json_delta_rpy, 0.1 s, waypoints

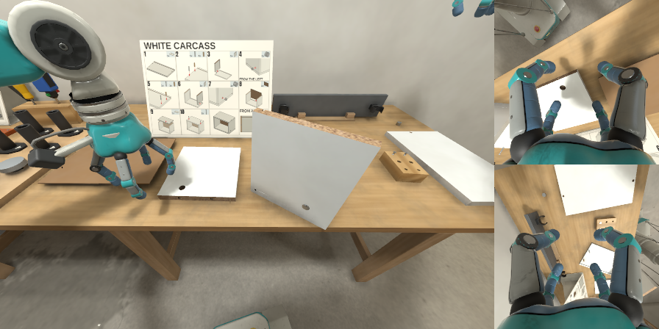R 478 -617 333, 0 -3 -100, -34 94 -2, 69, tips 0 -41 123, 41 0 123, 0 41 123, -41 0 123. L 433 118 85, 0 0 -100, -6 100 0, 82, tips 0 48 123, 48 0 123, 0 -47 123, -47 0 123. Base. Head -15 42. Camera 157 -22 321, 72 -19 -67, -26 -97 0

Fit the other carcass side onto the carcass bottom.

{"right": {"position": {"x": 0.0, "y": 0.1, "z": 0.1}, "rotation": {"roll": 0.3, "pitch": 0.0, "yaw": 0.0}, "grip": 0.56, "thumb": {"thumb_x": 0.0, "thumb_y": -0.2, "thumb_z": 0.0}, "index": {"index_x": 0.9, "index_y": 0.0, "index_z": 0.0}, "middle": {"middle_x": 0.0, "middle_y": 0.8, "middle_z": -0.1}, "ring": {"ring_x": -0.3, "ring_y": 0.0, "ring_z": -0.1}}, "left": {"position": {"x": -0.4, "y": -0.8, "z": -12.4}, "rotation": {"roll": 0.0, "pitch": 0.1, "yaw": 0.8}, "thumb": {"thumb_x": 0.0, "thumb_y": 0.2, "thumb_z": 0.0}, "index": {"index_x": -0.3, "index_y": 0.0, "index_z": 0.0}, "middle": {"middle_x": 0.0, "middle_y": -0.3, "middle_z": 0.0}, "ring": {"ring_x": -0.3, "ring_y": 0.0, "ring_z": 0.0}}, "base": {"forward": -0.1, "left": 0.0, "turn_left": 0.0}, "head": {"pan": 0.2, "tilt": 0.0}}
